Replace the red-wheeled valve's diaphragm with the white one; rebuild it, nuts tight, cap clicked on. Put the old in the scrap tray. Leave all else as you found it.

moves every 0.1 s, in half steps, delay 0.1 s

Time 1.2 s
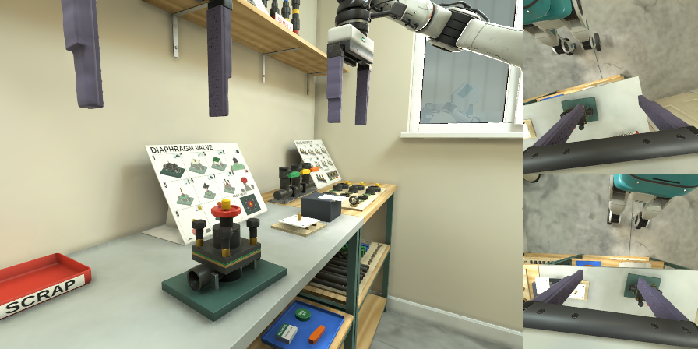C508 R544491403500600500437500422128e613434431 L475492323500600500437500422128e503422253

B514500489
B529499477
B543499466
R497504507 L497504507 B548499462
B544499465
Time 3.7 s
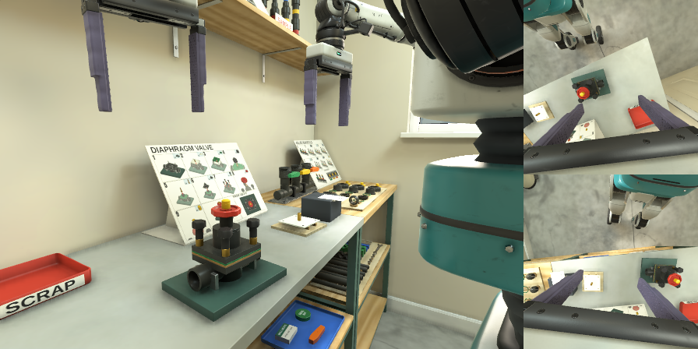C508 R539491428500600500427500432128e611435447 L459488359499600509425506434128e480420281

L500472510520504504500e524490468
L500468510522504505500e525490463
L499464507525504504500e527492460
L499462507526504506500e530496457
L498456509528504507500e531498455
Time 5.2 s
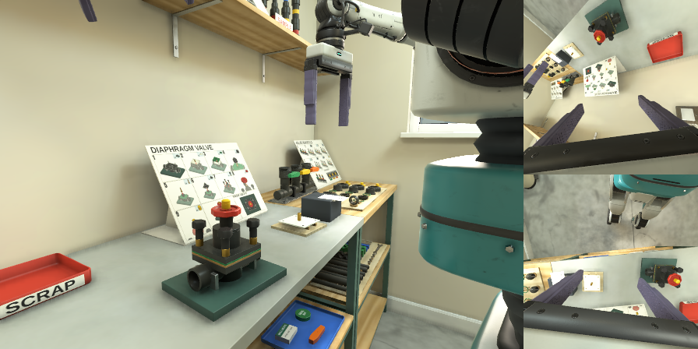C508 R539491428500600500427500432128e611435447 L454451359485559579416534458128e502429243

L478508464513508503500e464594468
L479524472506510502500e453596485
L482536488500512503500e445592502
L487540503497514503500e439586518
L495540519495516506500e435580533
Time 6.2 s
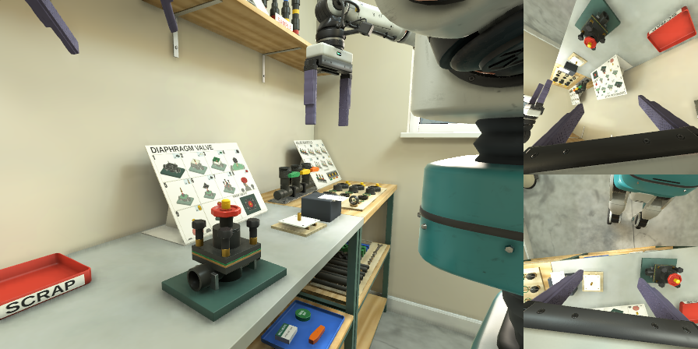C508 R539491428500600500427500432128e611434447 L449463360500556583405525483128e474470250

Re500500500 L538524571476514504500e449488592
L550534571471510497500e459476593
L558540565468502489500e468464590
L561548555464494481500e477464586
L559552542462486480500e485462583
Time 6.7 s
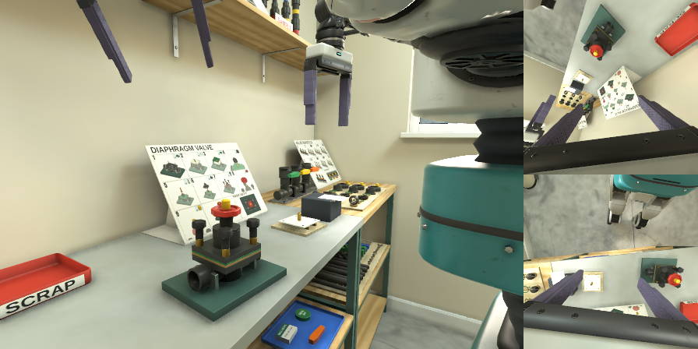C508 R539491428500600500427500432128e611434447 L460471379508574567403522488128e462466274

L556556530461482481500e493458569
L551554520463478483500e498462563
L542550511463474485500e502462558
L536546503463474491500e506462553
L528540497467474496500e509462546
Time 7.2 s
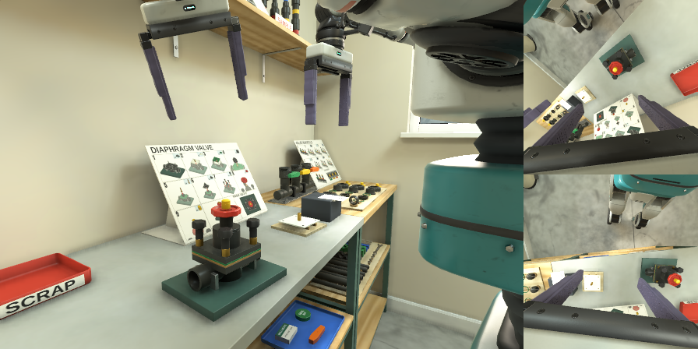C508 R539491428500600500427500432128e611434447 L474486387513592538412528461128e460456293

L521534494470474499500e510466542
L513528493473474501500e511468537
L509526492476476504500e512470533
L508522491479480506500e513474528
L505516491482482506500e511478524
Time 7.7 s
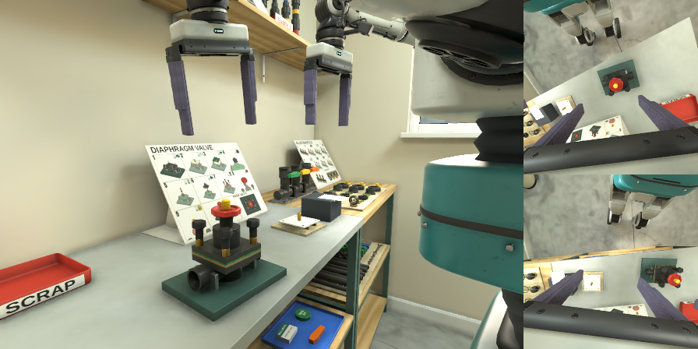C508 R539491428500600500427500432128e611434447 L480495385507599514426514435128e462446304

L502510491485484506500e511480519
L499508492489486504500e509484515
L499506494492490504500e507490511
L498504496495494503500
hold
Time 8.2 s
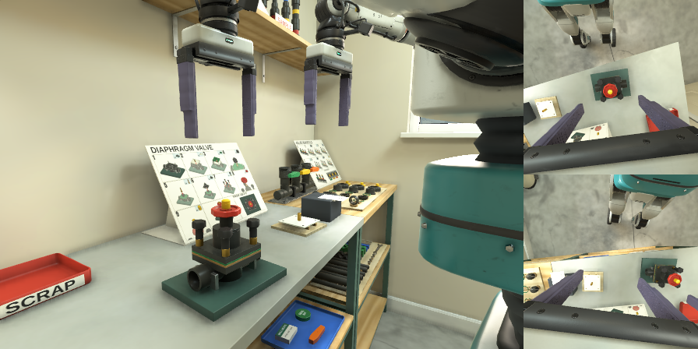C508 R539491428500600500427500432128e611434447 L480498383501600501435501424128e465442310

hold
R520500504 L502516501500500500460
R543500507 L502534501500500500460
R570500512 L503554503500500500460
R588500515 L503570503500500500460e492522501
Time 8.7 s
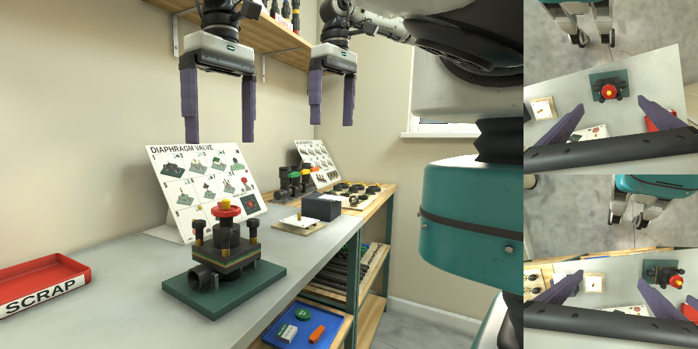C508 R543491429500600500427500432128e615435448 L480502383500600500436500423116e465443310

R600500516 L503578503500500500460
R604500517 L502572504500500500460
R603500519e596528495 L503558503500500500460
R597500517e591530489 L502542501500500500465
R581500511e571530488 L500524500
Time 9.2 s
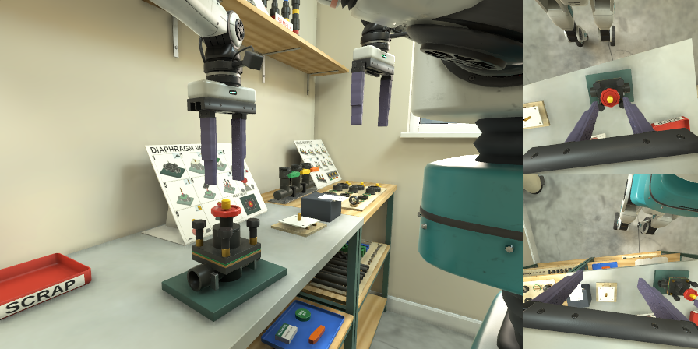C508 R569491434499600500427499432128e641442450 L481520384500600499436500423048e462450311

R561500511 L500514500
R538498507
R522500505
R509500502
hold
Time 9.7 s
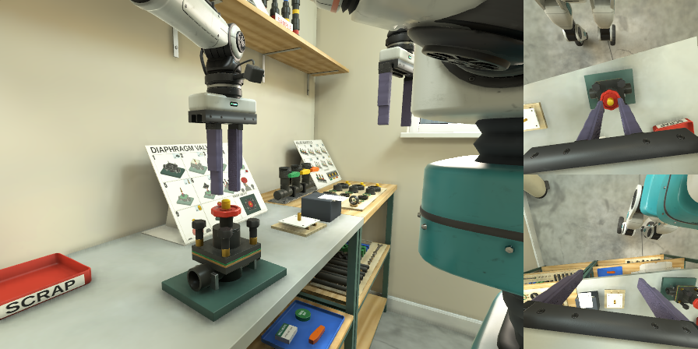C508 R584491436499600500427499432128e654448447 L481524384500600500436500423034e462451312

hold
R500500500 L499514502
L500526503
L500530503501500498500
L500526503
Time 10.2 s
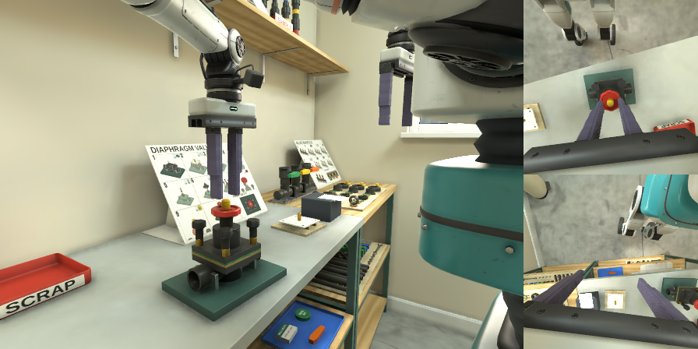C508 R584491436500600500427500432128e654448447 L481527384500600499436500423034e462453312

L499520502
L500512500
L500506500
hold
hold
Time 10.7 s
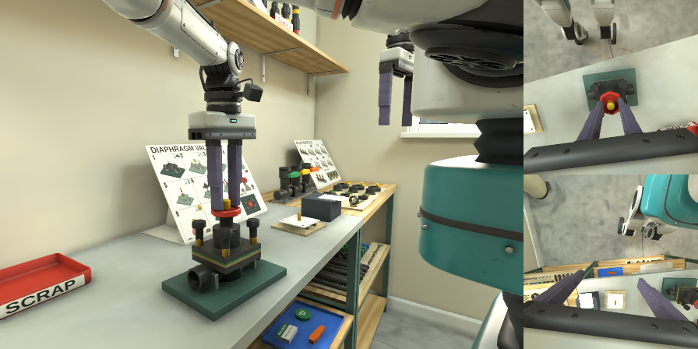C508 R584491436500600500427500432128e654448447 L481532384501600500436500423034e461455312

L500500500500502500474
hold
hold
hold
hold
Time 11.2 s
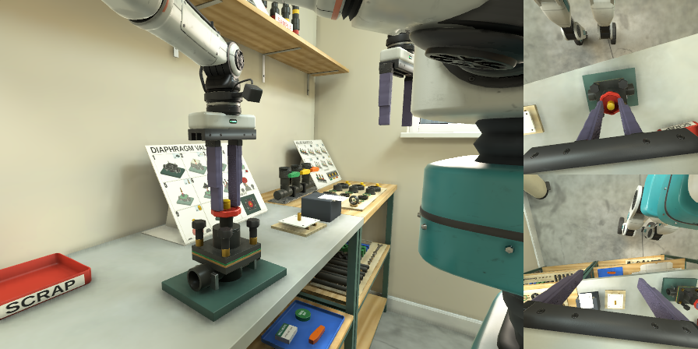C508 R584491436500600500427500432128e654448447 L481532384501600500436500423026e461455312

hold
L500498500
L500492500
L500484500
L500480500
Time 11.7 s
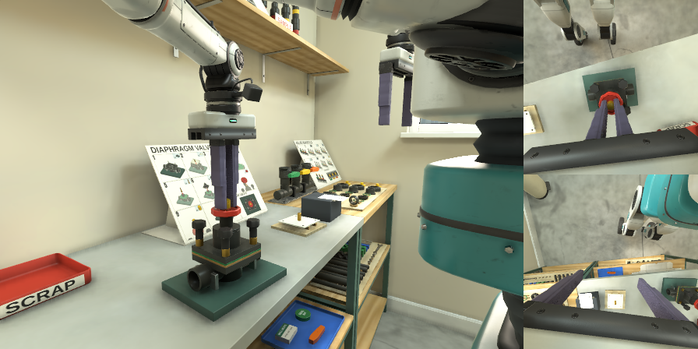C508 R584491436500600500427500432128e654448447 L481531384501600500436500423016e461455312

L500474500
hold
L500500500
hold
hold
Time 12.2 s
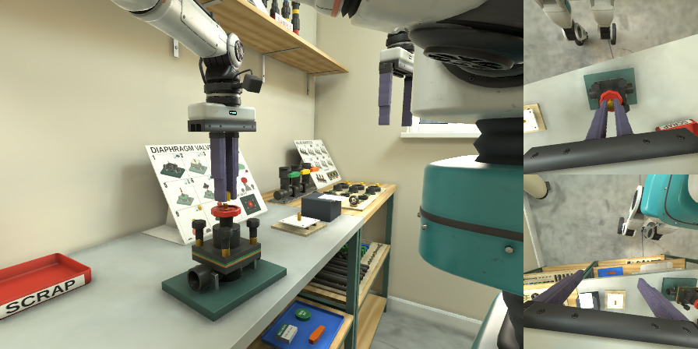C508 R584491436500600500427500432128e654448447 L481528384501600500436501423016e461454312

hold
hold
L500484503e505484504
L501468508
L505474522
L511494537
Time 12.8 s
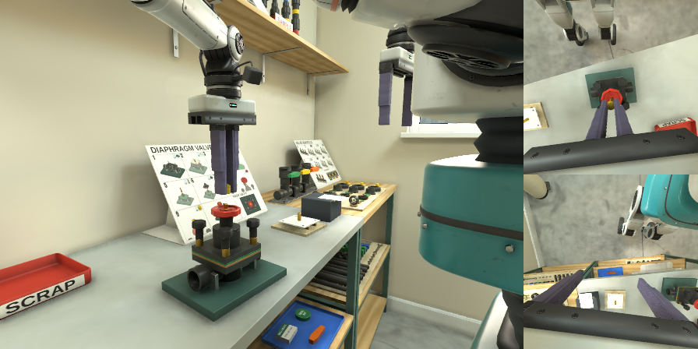C508 R584491436500600500427500432128e654448447 L481524386501600500436501423016e462451312

L516522557
L518544571
L520558578
L520564578
L518572573
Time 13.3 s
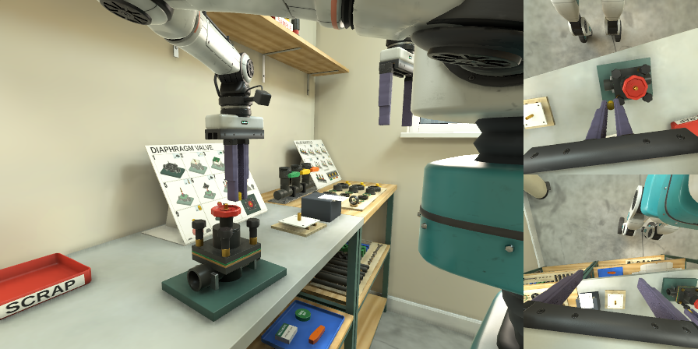C508 R584491436500600500427500432128e654448447 L486533403501600499436500423016e466455329

L516578569e533540565
L517582565e537544563
L515582561e539548557
L510586544
L504586527
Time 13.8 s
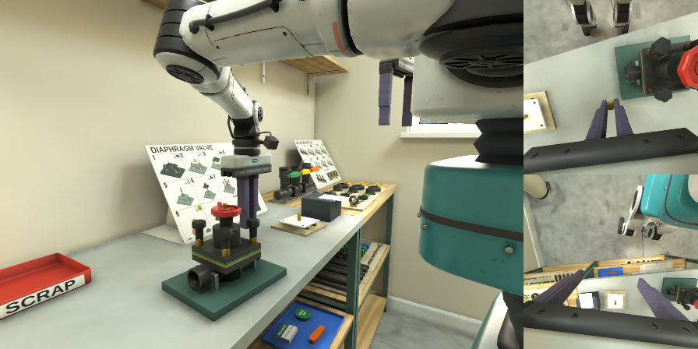C508 R584491436500600500427500432128e654448447 L490555420501600499436500423016e476467348

L501570511
L499548504
L500530500
L498520499
hold
